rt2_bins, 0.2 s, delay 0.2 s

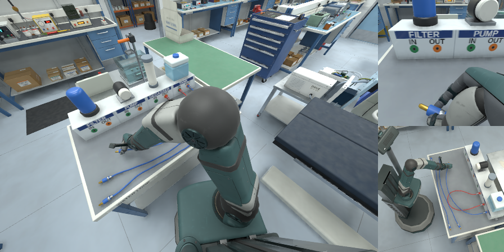R 352 467 46, -22 58 -79, 97 18 -14, 4, tips 16 33 124, 16 59 125, 7 44 63. Base. Camera 14 164 632, 61 -7 -79, -12 -99 0

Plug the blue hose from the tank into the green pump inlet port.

0 145 127 132 132 153 94 255 129 132 126 129 125 126 128 128 128 128 128 128
